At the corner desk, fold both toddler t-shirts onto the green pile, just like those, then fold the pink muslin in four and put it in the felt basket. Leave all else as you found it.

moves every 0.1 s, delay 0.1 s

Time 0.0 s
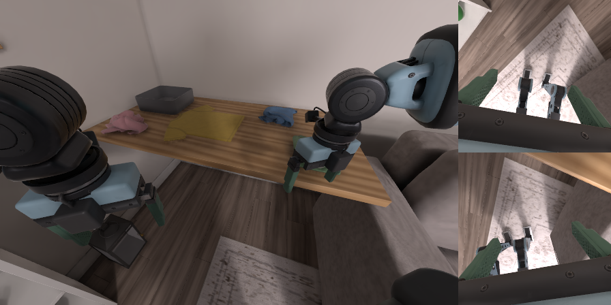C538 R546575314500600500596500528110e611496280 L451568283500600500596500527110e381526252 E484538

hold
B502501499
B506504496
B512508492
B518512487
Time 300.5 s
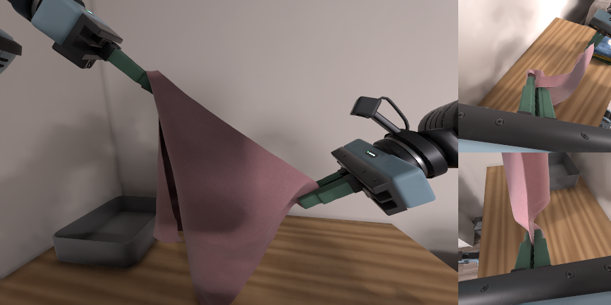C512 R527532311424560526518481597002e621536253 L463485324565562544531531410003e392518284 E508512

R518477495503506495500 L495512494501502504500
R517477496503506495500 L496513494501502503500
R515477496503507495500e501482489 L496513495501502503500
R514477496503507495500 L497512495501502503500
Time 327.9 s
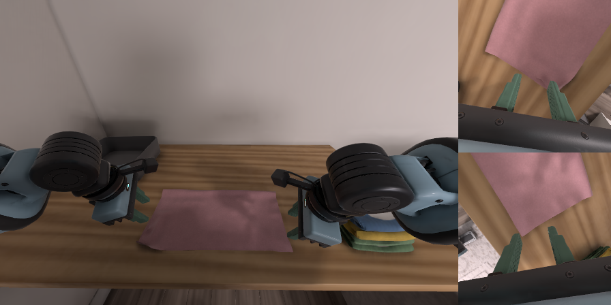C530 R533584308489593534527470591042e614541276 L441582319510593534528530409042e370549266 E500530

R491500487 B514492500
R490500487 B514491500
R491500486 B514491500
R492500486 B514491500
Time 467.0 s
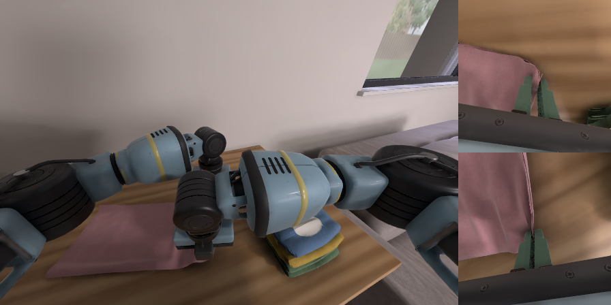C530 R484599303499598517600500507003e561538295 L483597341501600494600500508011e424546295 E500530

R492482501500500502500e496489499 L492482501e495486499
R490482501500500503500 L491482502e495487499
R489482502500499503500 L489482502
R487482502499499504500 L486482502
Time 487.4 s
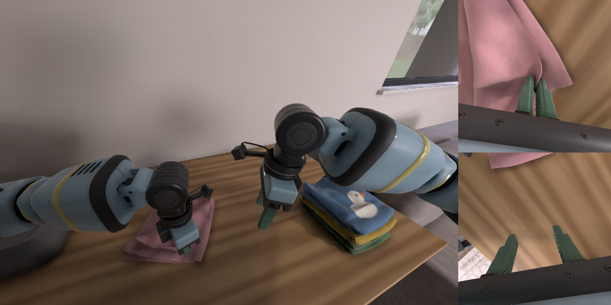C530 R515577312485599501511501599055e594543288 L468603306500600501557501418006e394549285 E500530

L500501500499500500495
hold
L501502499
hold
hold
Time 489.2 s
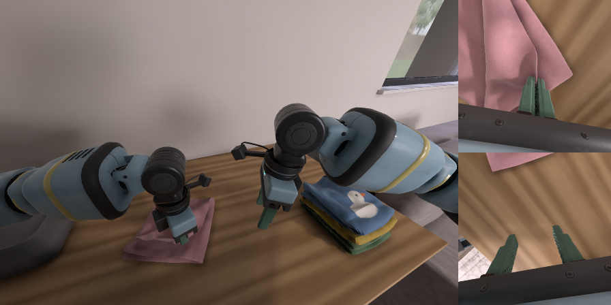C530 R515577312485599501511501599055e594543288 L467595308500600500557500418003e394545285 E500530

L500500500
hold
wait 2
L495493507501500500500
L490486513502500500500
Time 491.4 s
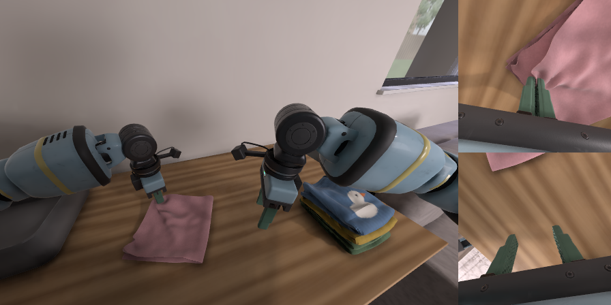C530 R515577312485599501511501599055e594543288 L441593338498599510557510419003e386544280 E500530

L498510504
hold
hold
hold
L499506502498500500500
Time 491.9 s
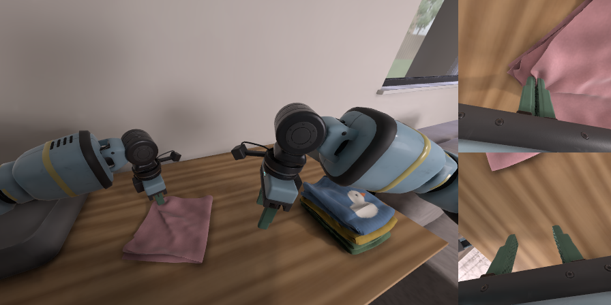C530 R515577312485599501511501599055e594543288 L441596340498599511557510419003e386545280 E500530

L499511503497500500500
L499510503496500500500
L499506503497500500510
L500503502498500500508
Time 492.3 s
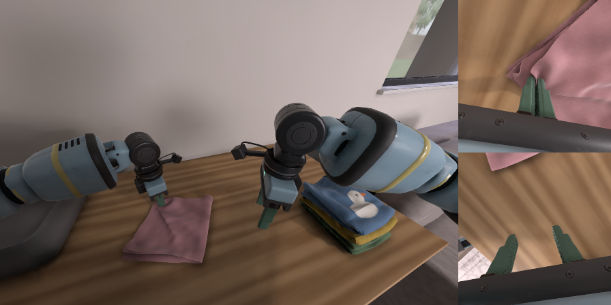C530 R515577312485599501511501599055e594543288 L440600341498600506557506418003e388547281 E500530

L500501501
hold
L500500501500500500511
L499500501
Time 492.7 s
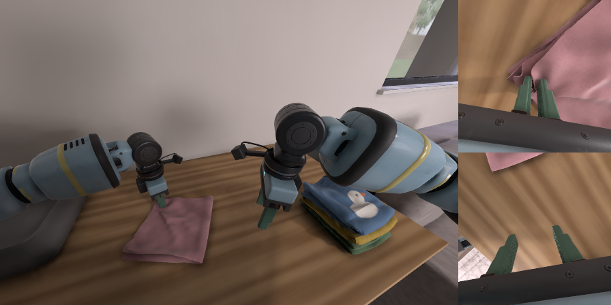C530 R515577312485599501511501599055e594543288 L440600341498600505557505418011e389547282 E500530

L499500501
L497500503
L496500506
L494500509
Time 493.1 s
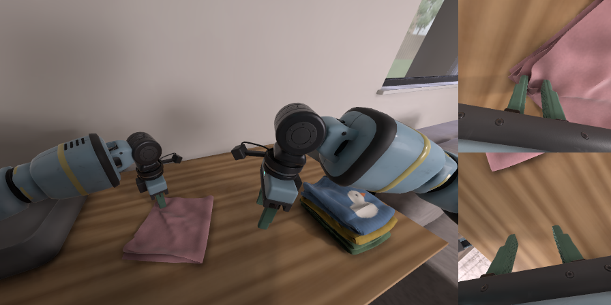C530 R515577312485599501511501599055e594543288 L440600342498600504557505418022e389547282 E500530

L492500511
L492500512
L492500512
L493499510
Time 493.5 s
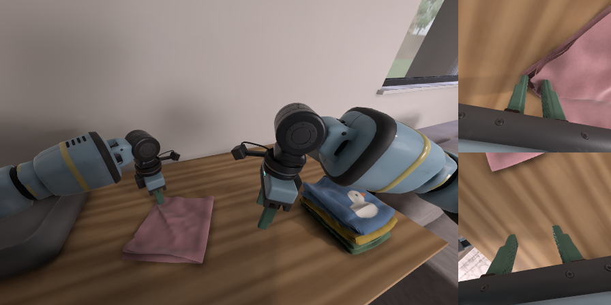C530 R515577312485599501511501599055e594543288 L437600346498600504557504418022e390548283 E500530

L494499507
L496496505
L498492503501500500503
L499485502
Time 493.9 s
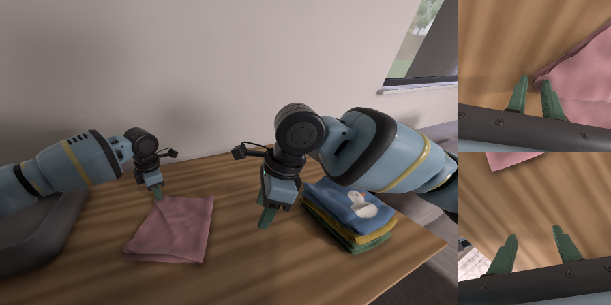C530 R515577312485599501511501599055e594543288 L434600350498600504557504418022e392547284 E500530

L499480502
L500477501e503486502
L500477500
L500485500
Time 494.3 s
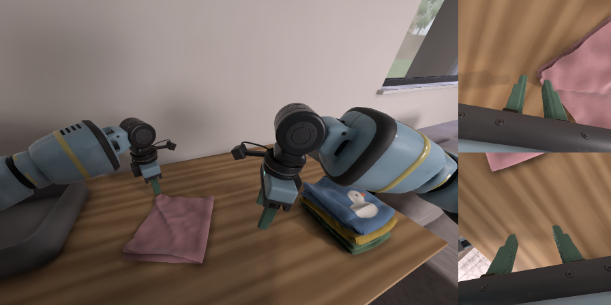C530 R515577312485599501511501599055e594543288 L434592351499600505557505418025e392544284 E500530

L500495500
hold
hold
L496496495499492499503
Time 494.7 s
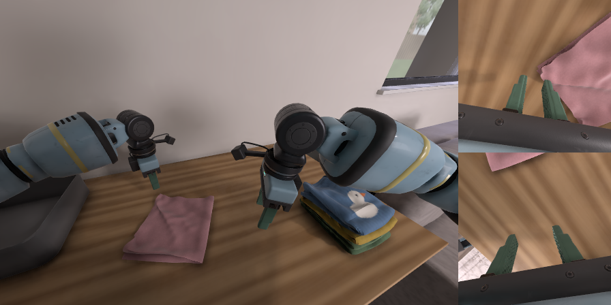C530 R515577312485599501511501599055e594543288 L434588351498600505557505418025e392542284 E500530

L491491491499484498506
L489489489500481498500
L490490489499482498500
L491491489499482498500
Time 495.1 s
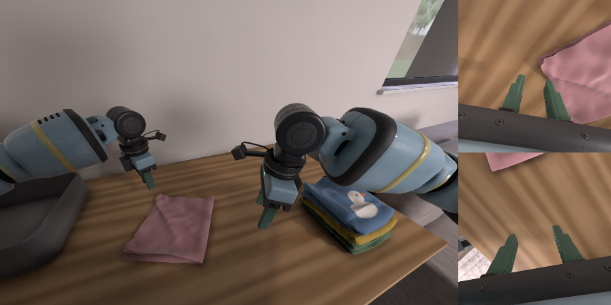C530 R515577312485599501511501599055e594543288 L430584346500600504576502435031e387541281 E500530

L492492488499482498504
L492492488499482498500e489495492
L492493488499482498500e488495490
L494494488499481498500e490497492
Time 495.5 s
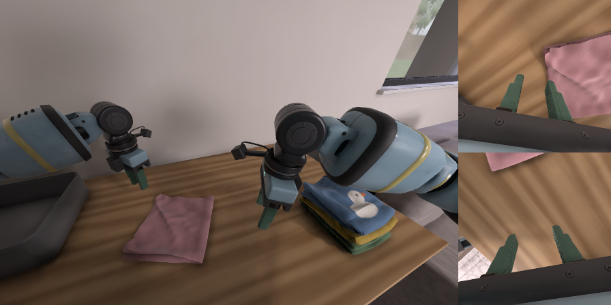C530 R515577312485599501511501599055e594543288 L427580342502600503589500455035e383539278 E500530

L494494489499481498504
L495495489499482498500
L496495489500482497500
L497497488499482497500
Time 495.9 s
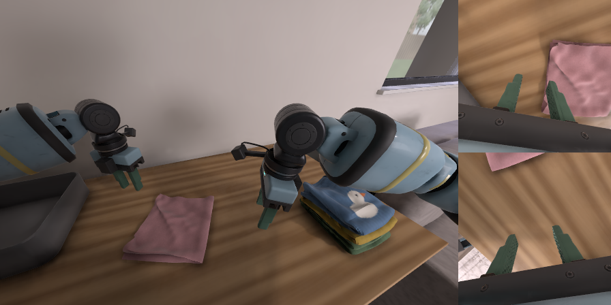C530 R515577312485599501511501599055e594543288 L424578337504600502598497482039e379539274 E500530

L498497488499482498504
L499497489499482498500
L500498489499482498500
R497501499 L501499489499482498500e492497491
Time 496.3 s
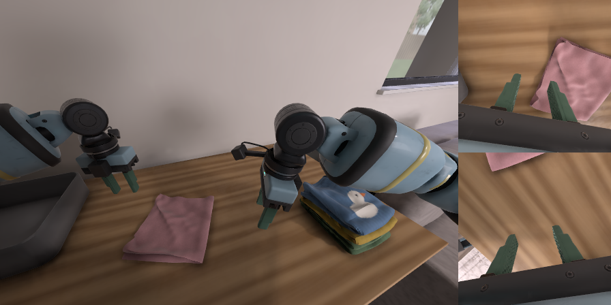C530 R515577312485599501511501599055e594543288 L423577332506600503599493509043e375539271 E500530

R494501498500499499500 L503500490499482498504
R489502496 L504500490499482498500
R484503495500499499500 L504501489498483498500
R480503493500498499500 L504501489498483499500
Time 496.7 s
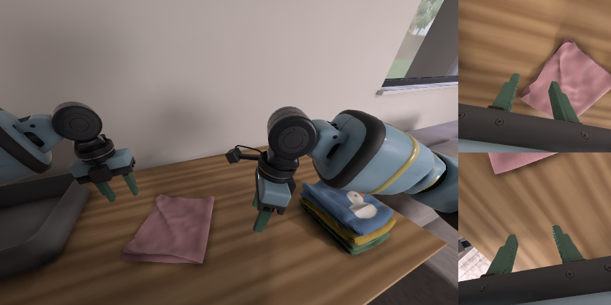C530 R512579311486599501510501599055e592543289 L425578327508600503593491536047e372540268 E500530

R478503492500498499503 L504502489497482499500
R477504492 L505503489497482499500
R476505492500499499500 L506504488498482499504
R477505492 L506504488498483499500
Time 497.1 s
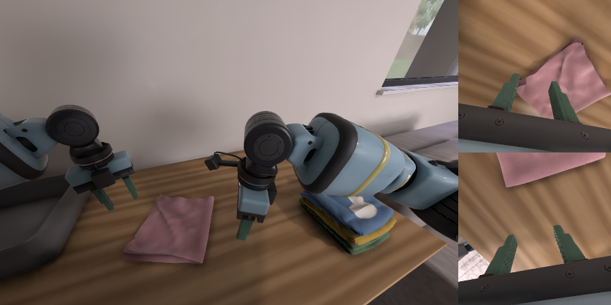C530 R502580307487599501508500600058e584543292 L427579322509600502580492560047e371540266 E500530

R478505493500499499500 L505504488497483499500e496497495
R480505494 L506505487497482499500
R481506494 L507506487498482499503
R481507495 L507508487498483499500
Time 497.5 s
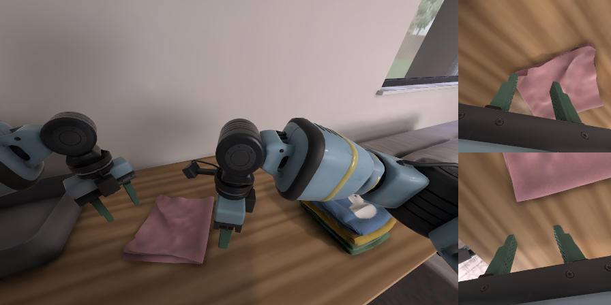C530 R493583304488599500507500600058e575544294 L429581317510600501561494579054e369540264 E500530

R481508496 L508508487498483499500
R481509496 L509508486497482499500
R481509496 L509509486497482499503
R481509496 L509510487498482499500
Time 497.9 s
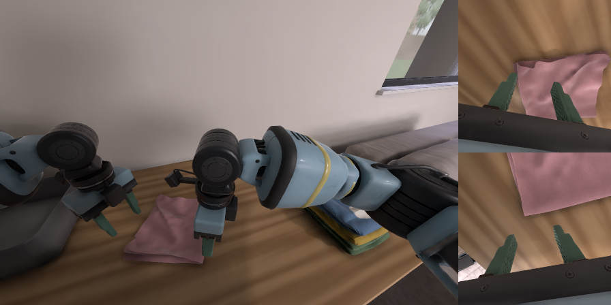C530 R485586302488599500507500600058e567545295 L433585311510599500538496592057e368541263 E500530

R481510497 L509510487498482499500
R481511497 L510510486498483499500
R483511497e485502501 L510510487498484499500e499500498
R489507498 L507507492498490499500
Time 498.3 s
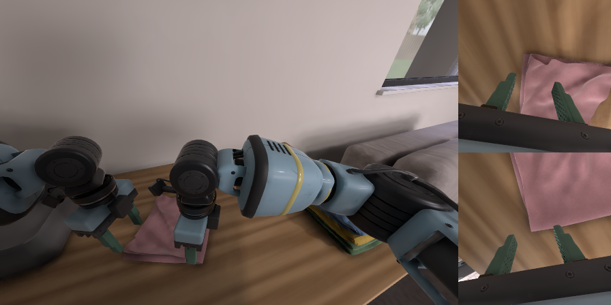C530 R476591301488599500507501600058e560547296 L437589305512599500512499599057e367543262 E500530

hold
hold
L500500500500500500500
hold
R500502500 L500501500
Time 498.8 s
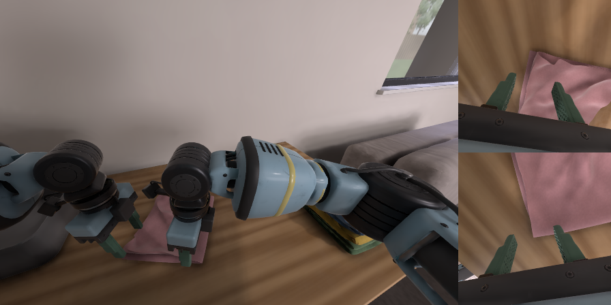C530 R475591300488599500507500600058e557547296 L438589304512599499506500600057e367542262 E500530

R500509499 L499508499
R500516498 L499516498
R499518497 L498519497
R499517497500500500497 L499517498
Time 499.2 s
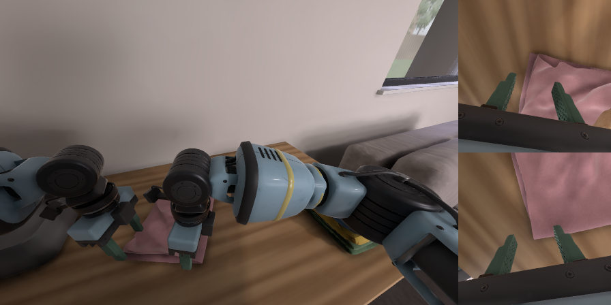C530 R475595300488599500506500600058e558549296 L438593303512599499506500600057e367543262 E500530

R500514498 L499514499
R500511499 L499512498
R500509500 L499509499
R500508500 L500507500
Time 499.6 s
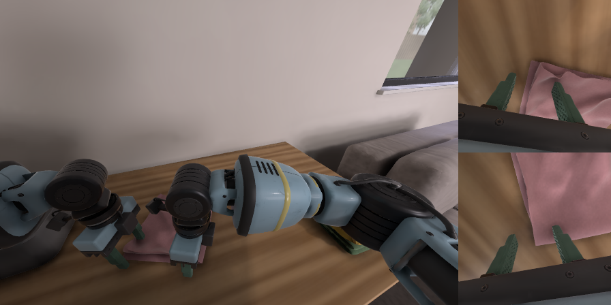C530 R474601299488599500506500600055e558552295 L437599303512599499506500600057e366546261 E500530

R500506500 L500506500
R500505500 L500505500
R500504500 L500504500
R500503500 L500503500
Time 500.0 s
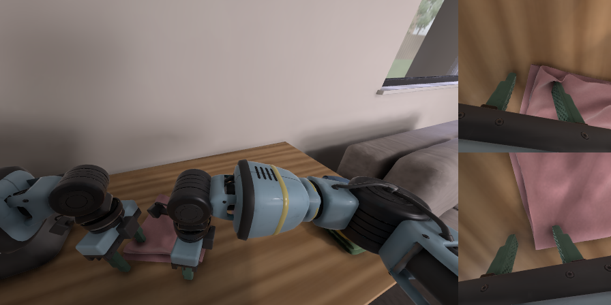C530 R474604299488599501506500600055e558554295 L437602302512599499506500600057e366547261 E500530

hold
hold
R500502500
R500503500
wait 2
R501503502500500500494 L500502502500500500492
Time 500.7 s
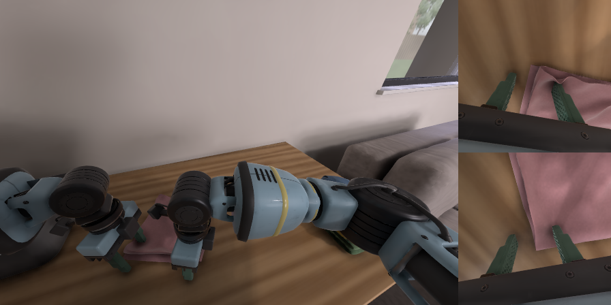C530 R474604299488599501506500600055e558554296 L437602303512599500506500600057e366548261 E500530

R501503503500500500487 L500502503500500500485
R501502504499500500500 L501502504
R500502504499500500493 L501502504499500500493
R500502505 L500502504
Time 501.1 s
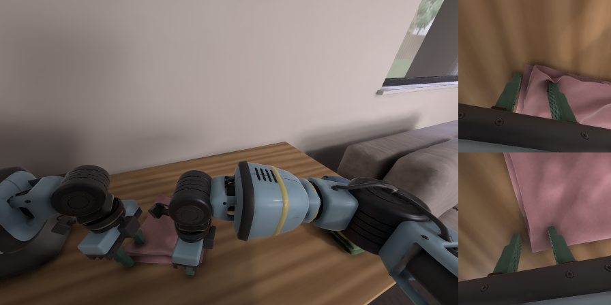C530 R474604300488599501506499600042e558554295 L437602304512599500506499600042e366548261 E500530

R501502504499500500493 L500502504499500500493
R501502505 L500502504
R500501504500500500490 L500502504499500500490
R500501504 L500502504
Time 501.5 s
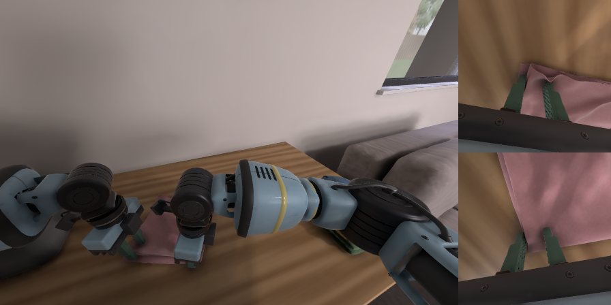C530 R475604302488599501506500600028e558555295 L437602305512599500506500600028e367548262 E500530

R500502504500500500497 L500502504500500500496
R501501504 L500502504
R501500504500500500492 L500501504500500500492
R501499505500500500492 L500500504499500500492
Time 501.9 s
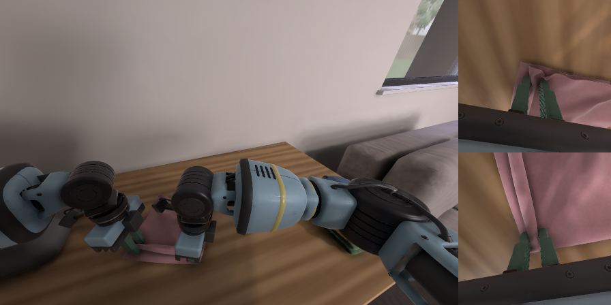C530 R475604303488599501506500600016e558555296 L438602307512599500506499600016e368548263 E500530

R501499505500500500495 L500499504499500500495
R501499504500500500495 L500499504500500500495
R500499503500500500495 L500499503
hold
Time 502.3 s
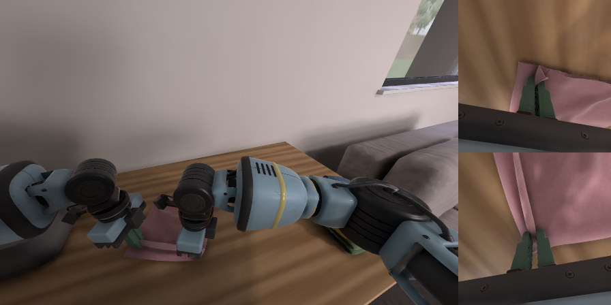C530 R475604305487599501506500600009e558554295 L438602308512599499506500600003e368548264 E500530

L499500501
R501501500
hold
R501501500499500499490
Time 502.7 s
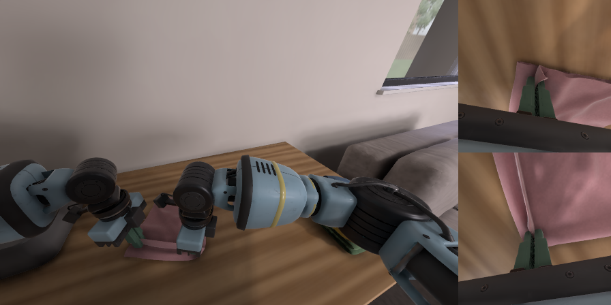C530 R475603305487599501506500600004e558554295 L438602309512599499506500600003e369548264 E500530

hold
hold
hold
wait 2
R500501494500500500512e501497500 L499500495500500500512
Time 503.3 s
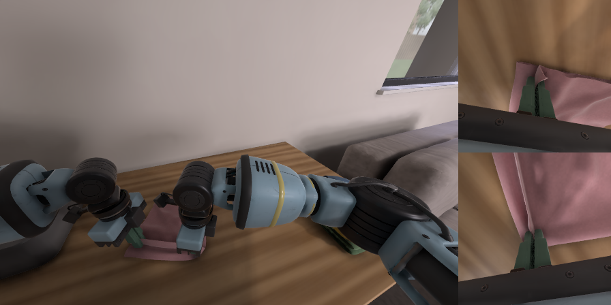C530 R475603305488599501506500600003e558554295 L438602309513599499506500600003e369548264 E500530

R500500489500500500527 L499499490500500500527
R500500487 L499499488
R499499489500500500526 L499499489500500500523
R499499492 L500499491
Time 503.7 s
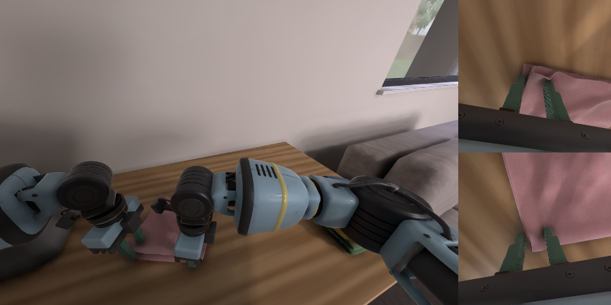C530 R475604301488599501506500600037e558554296 L437602305512599499506500600037e367548262 E500530

R499499494500500500515 L500499493500500500516
R500500496 L500500496
R500500497 L500500498
R500500500502500500500 L500501499502500500500
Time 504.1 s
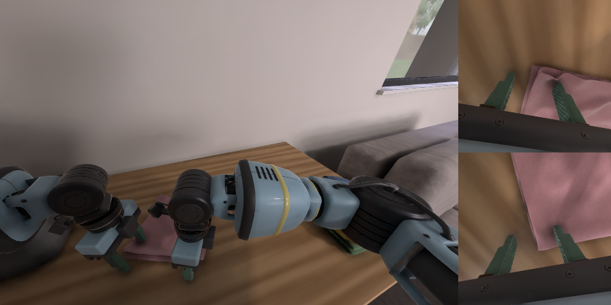C530 R475603299488599501507500600059e558554295 L437601303512599500506500600059e366548261 E500530

R500501502504500500500 L500501500504500500500
R500501503505500500500 L500501501505500500500e497497496
R500501503504500499500 L501502502505500499500
R500501502 L500503502
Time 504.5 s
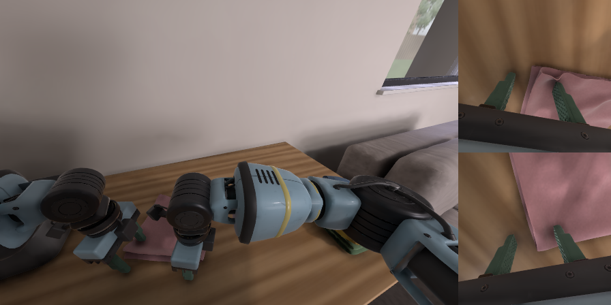C530 R475604300488599506507494600059e558553295 L437602303512599505506494600059e365547259 E500530

R500502500501500500500 L500503501
R500503500 L500503500
R500504500 L500503499
hold
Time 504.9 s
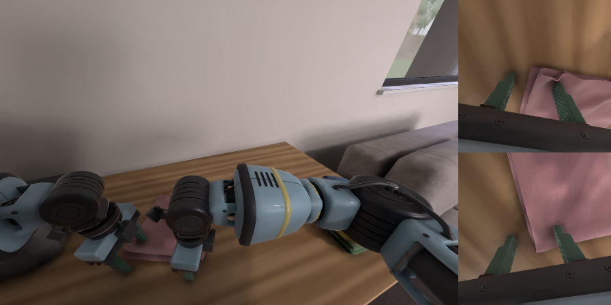C530 R475605300488599508507493600059e558553296 L437603303513599507506492600059e365548259 E500530

hold
R500503500
R500504500
L500503500
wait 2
R500504502500500500494 L500503501500500500493
R500504503500500500487 L500504503500500500486
R500504505 L500504505
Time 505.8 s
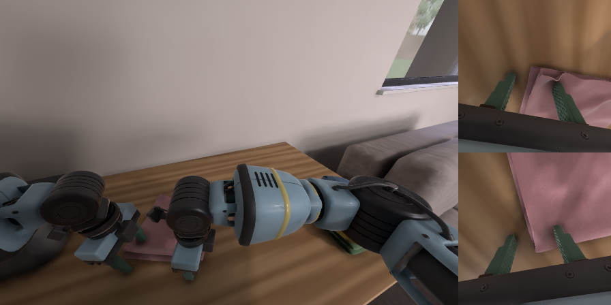C530 R474605300488599507506493600056e558554296 L437603303513599506506493600053e365548259 E500530

R500503506500500500493 L500504506501500500493
R501503507 L500504507
R501503505500500500494 L500504506500499500490
R501503505 L500504505500499500490
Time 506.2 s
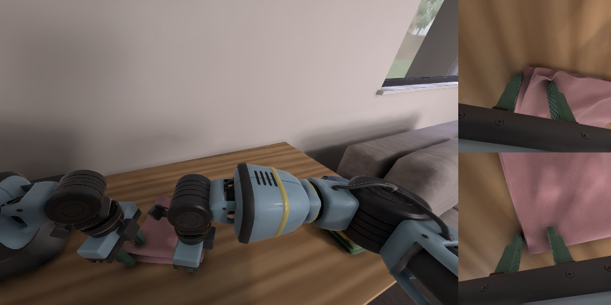C530 R475605302488599507506493600039e558554296 L437603305513599507506492599040e365548260 E500530

R500503504500501500490 L500504504500500500494
R500503505 L500504504
R501504504500500500495 L500504504499500500493
R501504504 L500504504
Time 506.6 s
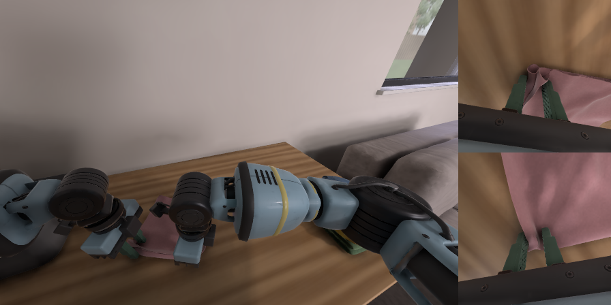C530 R474605304488599508507493599021e558554296 L438603307513599508506491599020e366548261 E500530

R501503504499500499492 L500504503499500500495
R501503505 L499503504
R501502505499500500494 L499503504499500500492
R501501504 L500502504500500500493
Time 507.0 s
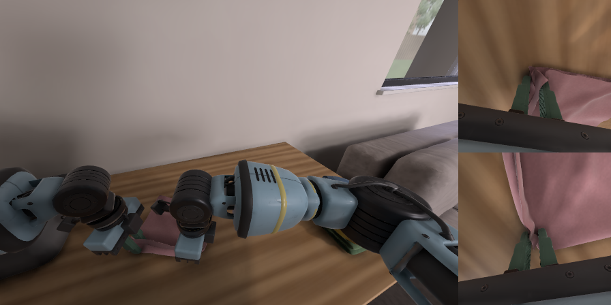C530 R475605305488599508506493600013e558554296 L438603308513599507506492600015e366548261 E500530

R501500504 L500501504
R501500504 L499501504
hold
L500501501
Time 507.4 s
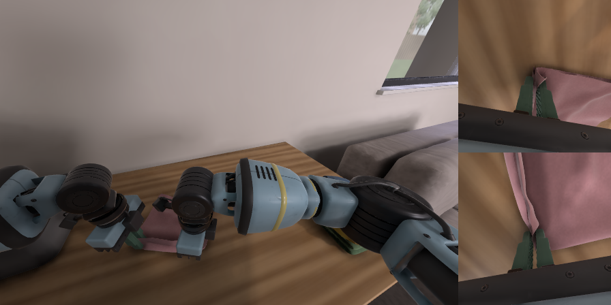C530 R475604306488599507506493600007e558553296 L438602310513599508506492599007e367548262 E500530

hold
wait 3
R500495501501501499500 L500496501
R500489501502501499500 L500490501
R500485502502501500500 L500485502501501500495
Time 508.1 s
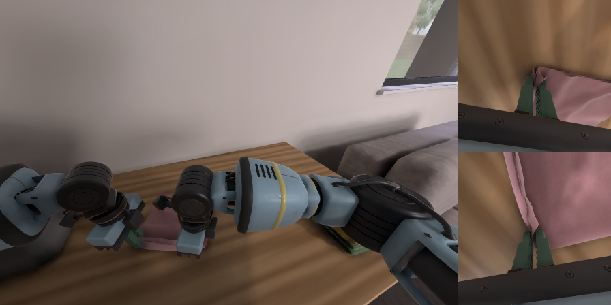C530 R475603307489599508507492599007e558553295 L438601310513599507506492600006e367548262 E500530

R500483503e500487501 L500483503502501500500
R500482504501501500500 L500482504e501490501
R500481504502501500500 L500481505501501500500
R500479506504501500500 L501479507503501500500
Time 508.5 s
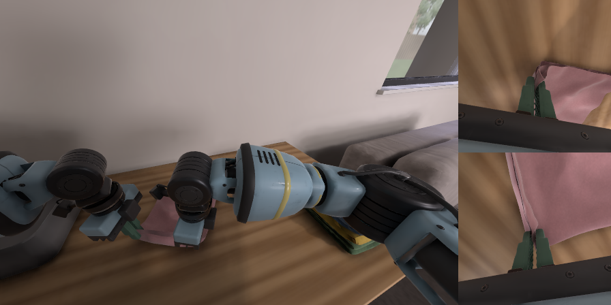C530 R475595308489599511509490599007e558548296 L438594311513599509507490599004e367545262 E500530

R501478509505501501500 L501478510505501500500
R501475512506501501500 L501476514506500500500
R501473515506501501500 L501473517507500499500
R501472518506501501500 L501472519507500499500
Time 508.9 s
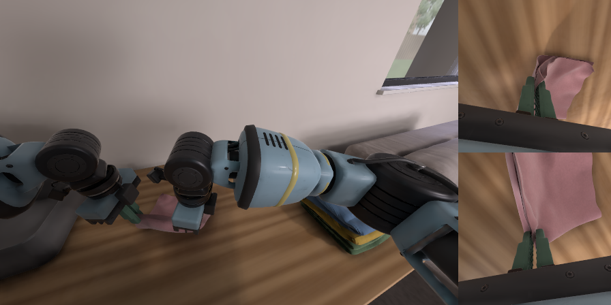C530 R475585312488597519510483598007e558542296 L438584316514598516507483598004e368541263 E500530

R501473518506501501500 L501472520506501500500
R501483512 L501483513
R501494504502500500500 L501494504501500500500
hold
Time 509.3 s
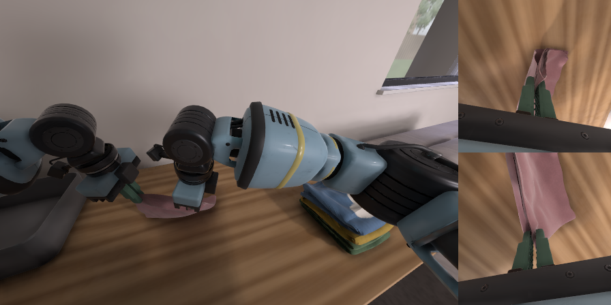C530 R476576319487596525511477597007e558537295 L438575322514596522508477597004e370538265 E500530

R500500500 L500500500
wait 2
R500498502 L500498502501500500500
R499486510504501500500 L499486511505500500500e501492501
R499473519509502501500 L499472522509501500500e504487502
